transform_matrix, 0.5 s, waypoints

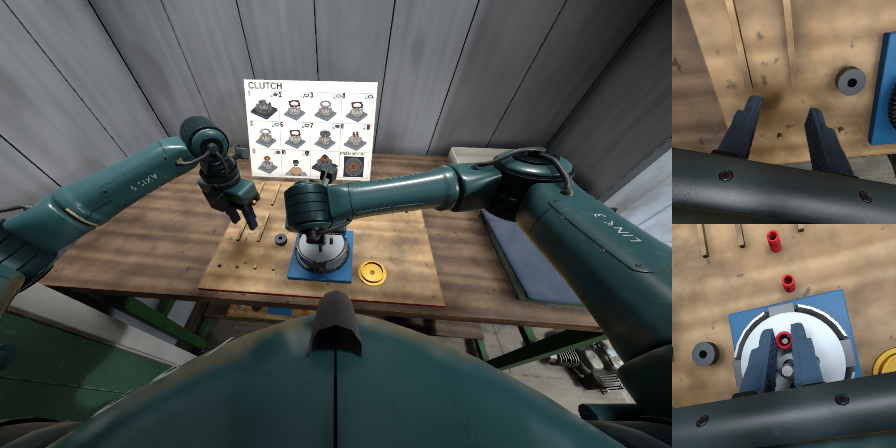R 447 31 97, 54 -4 -84, -8 -100 0, 15. L 468 220 96, 0 -1 -100, -41 -91 1, 42. Base. Head 0 49. Camera 107 0 496, 66 0 -75, 0 -100 0
right matrix: 0.838 -0.076 0.541 0.447 -0.065 -0.997 -0.039 0.031 0.542 -0.003 -0.840 0.097; gripper: 0.015
left matrix: 0.912 -0.410 0.003 0.468 -0.410 -0.912 -0.009 0.220 0.007 0.007 -1.000 0.096; gripper: 0.042
base: 0.000 0.000 0.000
head: -0.002 0.851

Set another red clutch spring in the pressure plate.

right matrix: 0.843 -0.073 0.534 0.447 -0.060 -0.997 -0.042 0.031 0.535 0.003 -0.845 0.097; gripper: 0.030
left matrix: 0.912 -0.411 0.003 0.468 -0.411 -0.912 -0.009 0.220 0.007 0.007 -1.000 0.096
base: -0.001 0.000 0.000
head: 0.013 0.847
